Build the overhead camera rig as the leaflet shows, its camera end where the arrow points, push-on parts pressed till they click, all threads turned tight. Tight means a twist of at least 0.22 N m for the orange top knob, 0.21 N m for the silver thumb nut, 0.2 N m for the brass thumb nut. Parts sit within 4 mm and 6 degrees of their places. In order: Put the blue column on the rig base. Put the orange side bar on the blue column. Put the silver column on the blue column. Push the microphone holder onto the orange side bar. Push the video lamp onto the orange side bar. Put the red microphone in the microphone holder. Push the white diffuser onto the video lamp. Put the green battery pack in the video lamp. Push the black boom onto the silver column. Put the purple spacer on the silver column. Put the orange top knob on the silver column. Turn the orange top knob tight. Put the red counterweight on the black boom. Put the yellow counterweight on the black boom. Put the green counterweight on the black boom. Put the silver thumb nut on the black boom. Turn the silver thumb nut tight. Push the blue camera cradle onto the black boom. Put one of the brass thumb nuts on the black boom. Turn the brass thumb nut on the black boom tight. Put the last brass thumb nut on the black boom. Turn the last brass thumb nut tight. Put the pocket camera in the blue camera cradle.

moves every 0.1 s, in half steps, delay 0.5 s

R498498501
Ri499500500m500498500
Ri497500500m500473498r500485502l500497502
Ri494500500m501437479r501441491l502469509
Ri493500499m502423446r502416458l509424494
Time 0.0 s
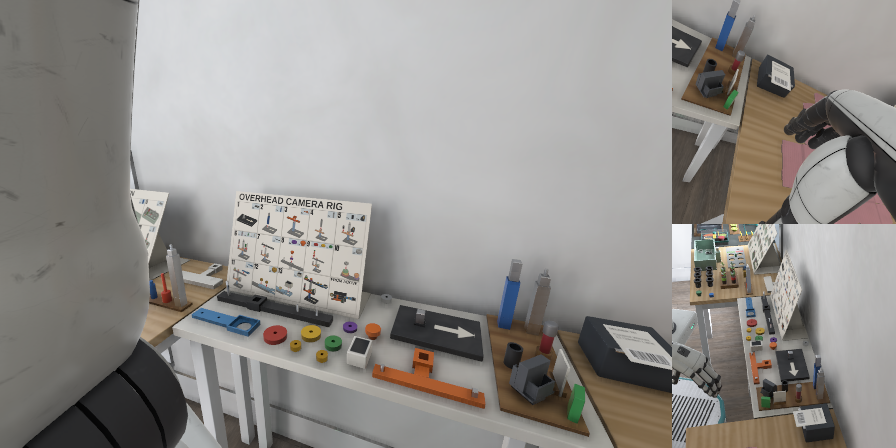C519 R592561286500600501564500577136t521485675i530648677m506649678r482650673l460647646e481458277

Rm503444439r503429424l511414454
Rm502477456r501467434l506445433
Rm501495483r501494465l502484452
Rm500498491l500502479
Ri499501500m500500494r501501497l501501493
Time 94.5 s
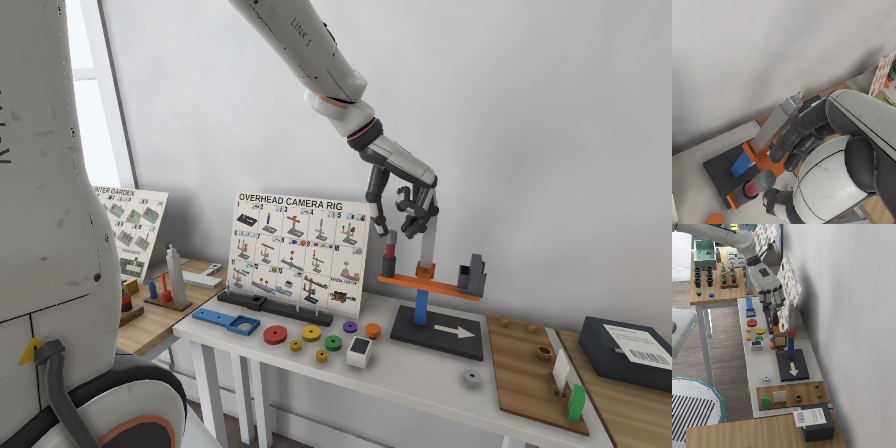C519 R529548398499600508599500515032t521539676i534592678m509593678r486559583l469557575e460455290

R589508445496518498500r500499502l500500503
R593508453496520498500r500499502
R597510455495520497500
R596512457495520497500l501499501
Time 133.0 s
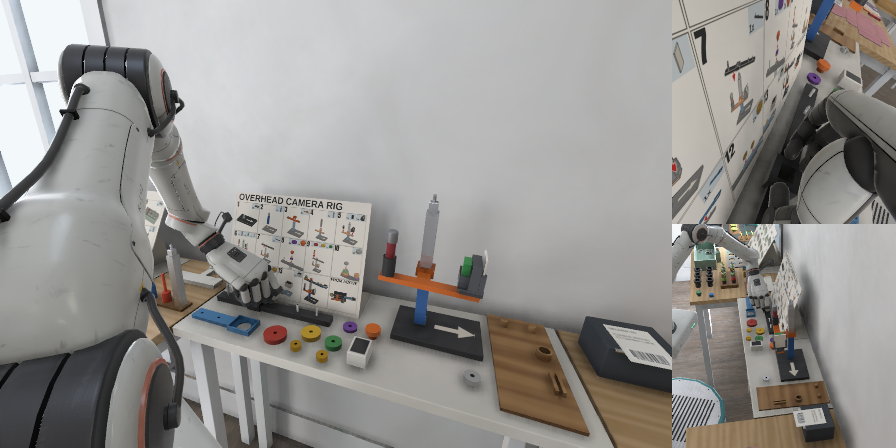C519 R443615431506598517594500467019t524539655i524596657m508562605r486557594l470556585e434489349

R530440454m500500496r500501496l500501497
R542436434t502520492m500500496r500501496l500501497
R549434423m500500496r500501496l500501497
R551436422499502498500
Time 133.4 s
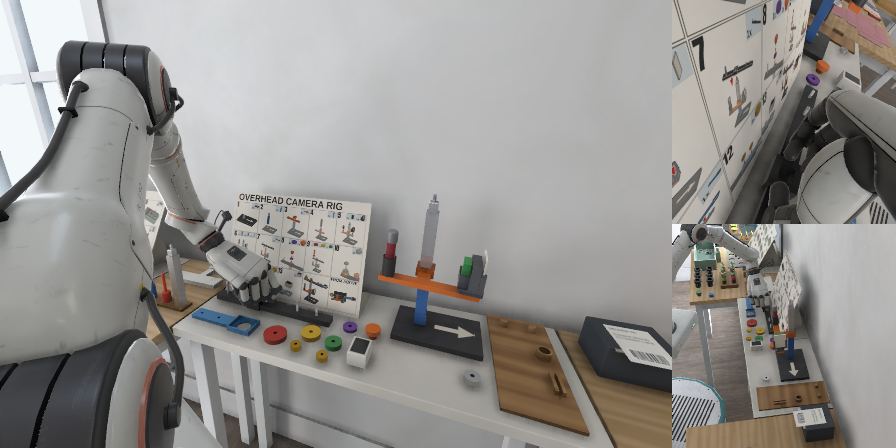C519 R443614431505598517594500467017t524540655i524594657m509562599r486557588l470557579e434488348

R555436424m500501497r499502498l500501498
R560436430
R567432443499502498500
R573428453
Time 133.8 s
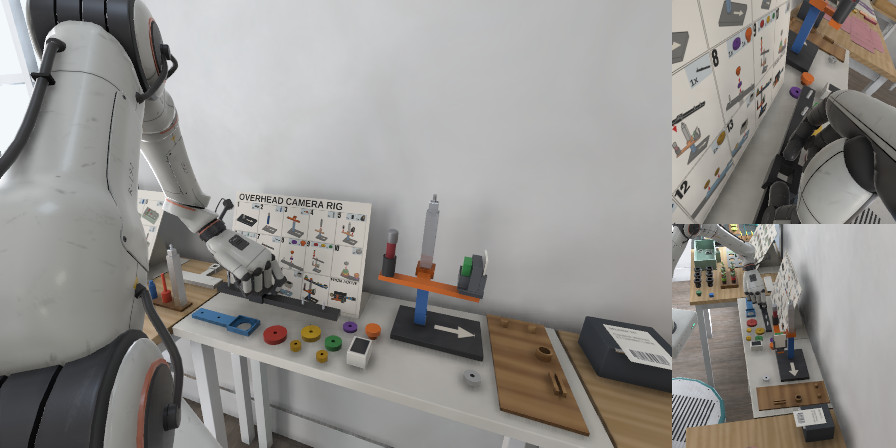C519 R449602422505598517594501467017t524540655i525594657m509562593r486558583l470558575e439476338

R577426465
R579426474
R581426480
R582426481
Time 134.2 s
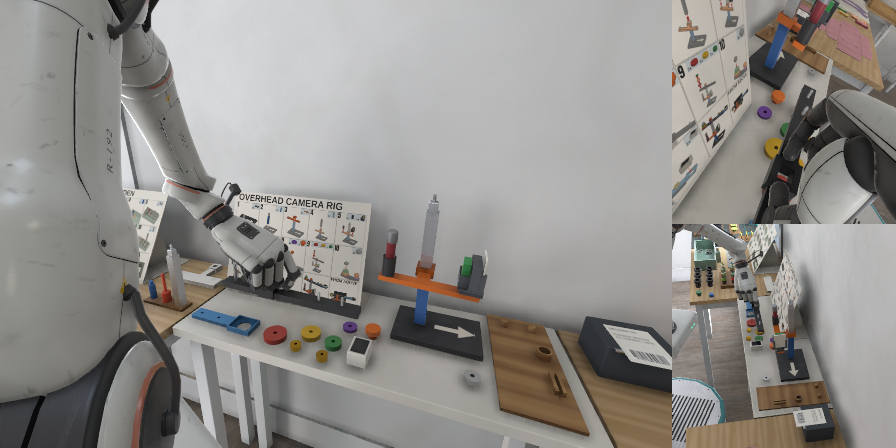C519 R459590408505598518594502467018t524540655i525594657m509563590r486560580l469559573e447464320

R585424482500502497500
R582424481
R584424480
R583426483
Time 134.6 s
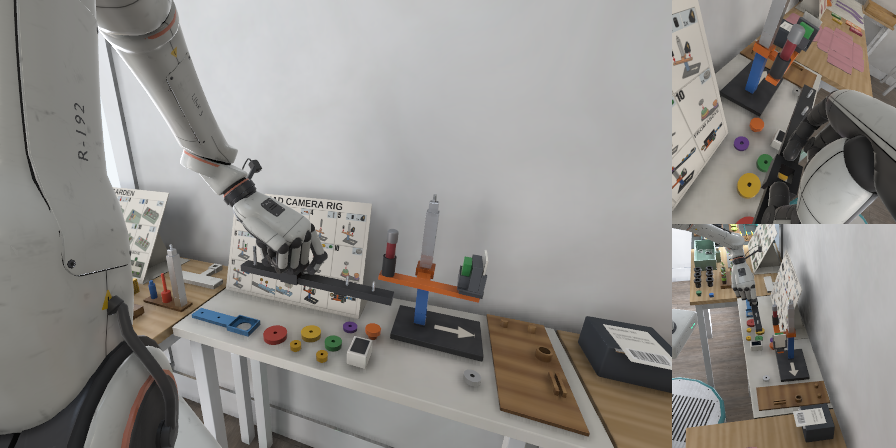C519 R474575399504598518594503467018t524540655i525594657m509563589r485560580l469560572e454457304

R585426489500502497500
R588428495
R591432505
R590440518499502496500
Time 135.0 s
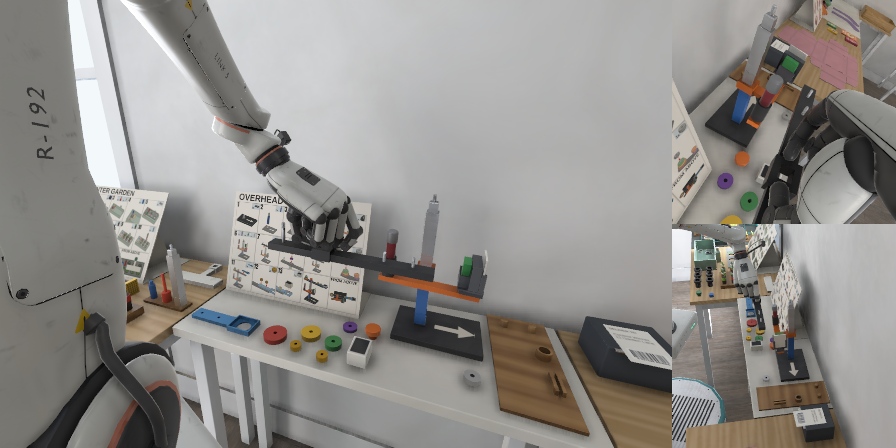C519 R492559395504598518594503466018t524540655i525594657m509563589r485560580l469560572e457455293

R593448531
R591454541502502496500
R593454544
R587458543
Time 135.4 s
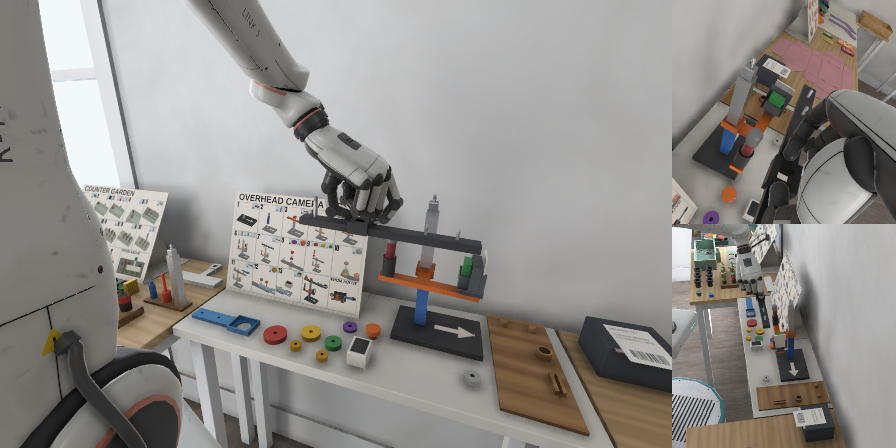C519 R512542392503598519594503466018t524540655i525594657m509563589r485560580l469560572e458455287

R578466538
R558478528
R536494517
R518508506
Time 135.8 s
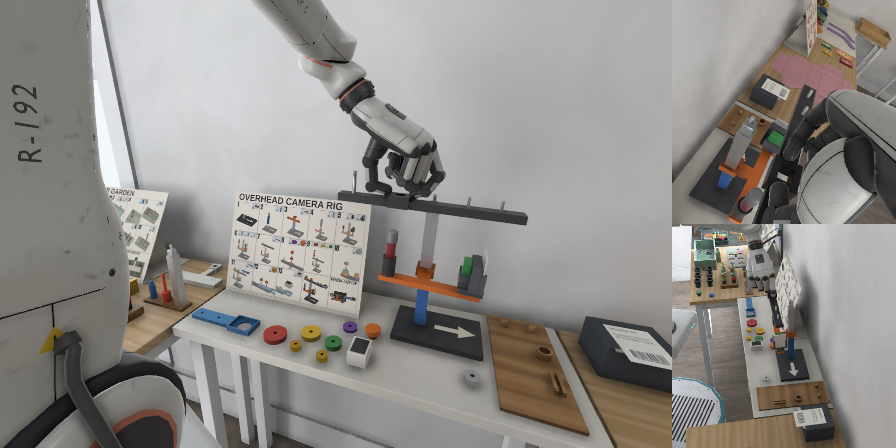C519 R529532397504598518594503465018t524540655i525594657m509563589r485560580l469560572e462456296

hold
R499500498
R499496498
hold
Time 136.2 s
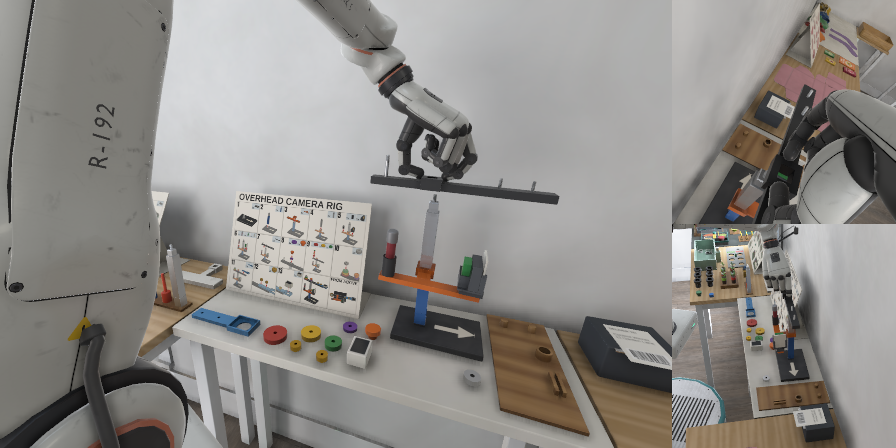C519 R547525406504598518594503465018t524540655i525594657m509563589r485560580l469560572e469459307

hold
R498500501502502496500
R497502502
R496506501502502496500
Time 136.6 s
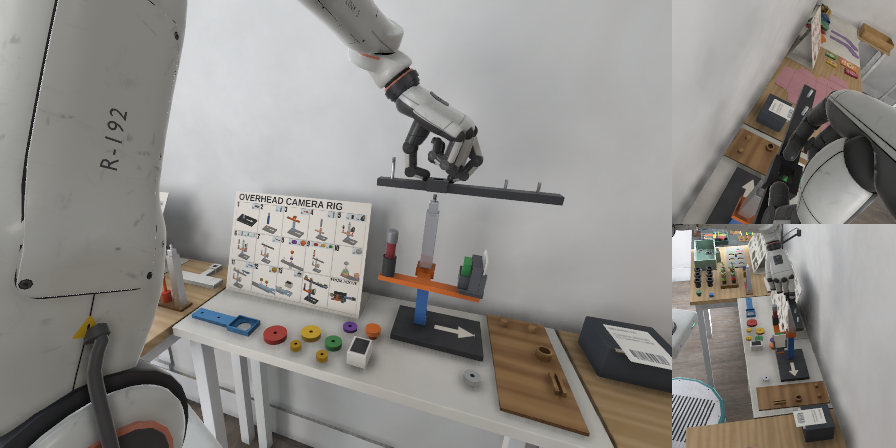C519 R550526407505598519594502465018t524540655i525594657m509563589r485560580l469560572e470459308

R499508498
R500508497
R500508497t503520492i503479489m500501500r500501499
R499508496
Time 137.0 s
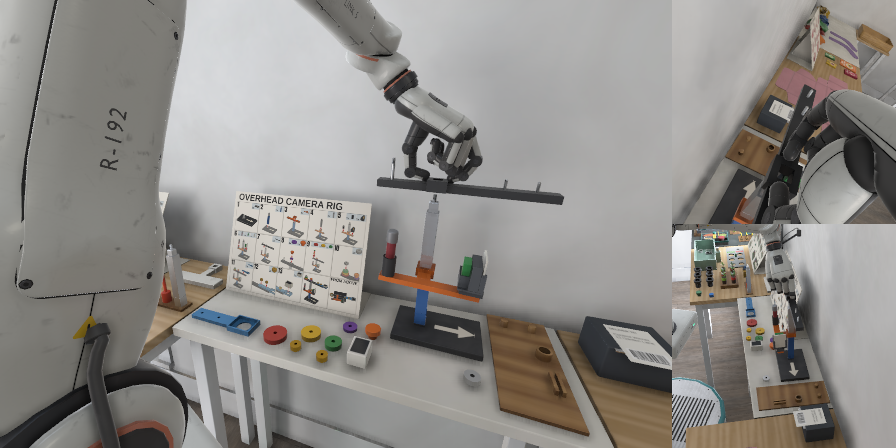C519 R550527408506598520593501464018t524540655i525594657m509563589r485560580l469560572e470459309

R499508496
R500508497
R500508497
R499508498
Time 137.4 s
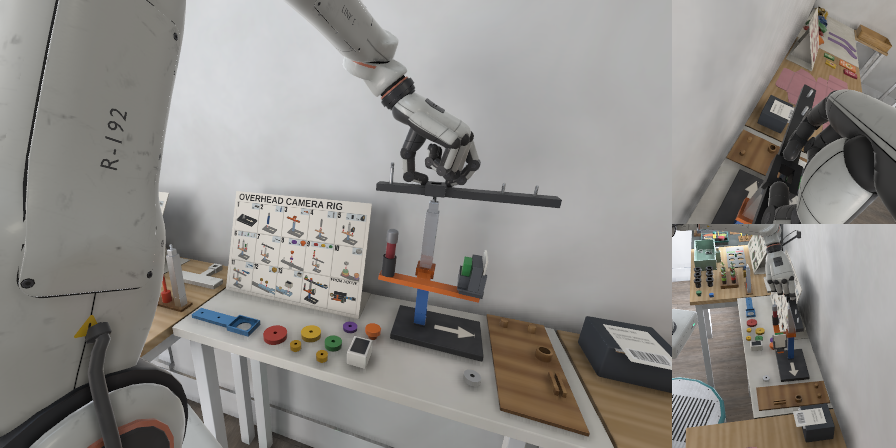C519 R550529409507598520593500464018t524540655i525594657m509563589r485560580l469560572e469459309

R498506497
R499508496
R500508497
R500508500
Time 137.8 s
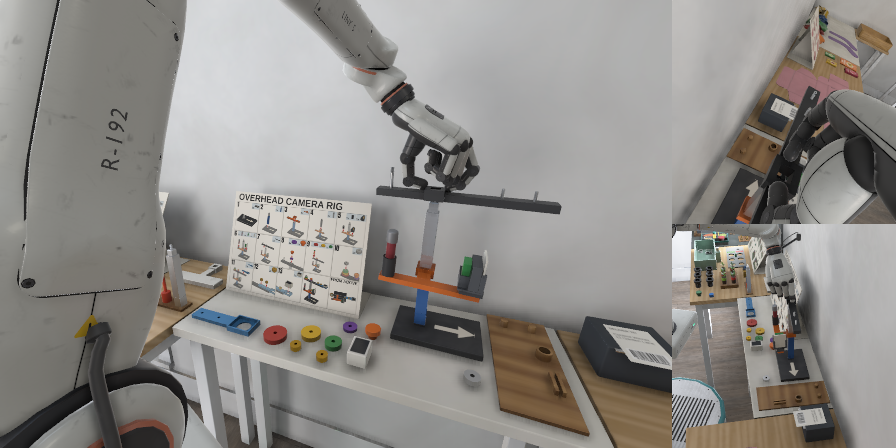C519 R550531409507598520593501464018t525539655i524594657m509564589r486561579l469560572e470459309

R498506501497498500500
R496506501496498498500
R497506502
R497508500499500498500
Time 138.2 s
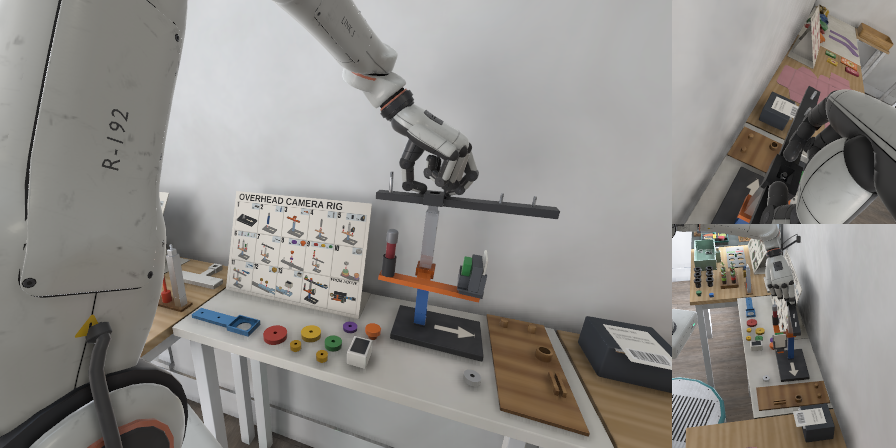C519 R550534409507598520593501464018t525539655i524594657m509564589r486561579l469560572e470460309

R499508498
R500508497
R500510497
R499514496
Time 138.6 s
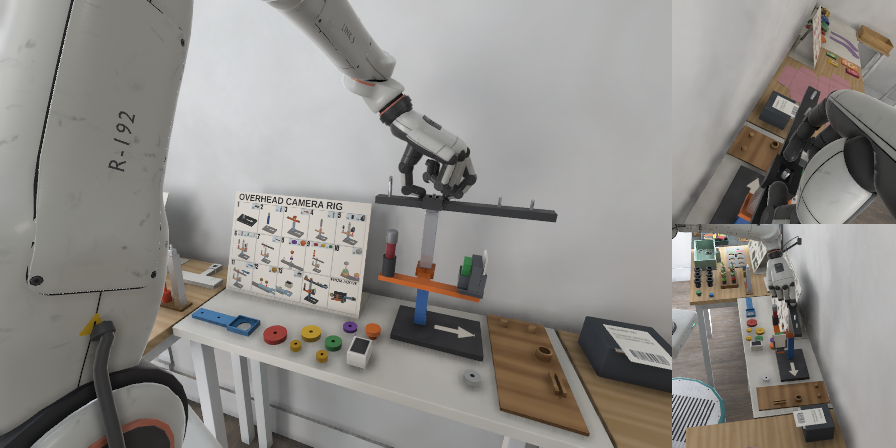C519 R550536409507598519593500464018t525539655i524594657m509564589r486561579l469560572e470460310

R498518497
R499496498
hold
R502498499
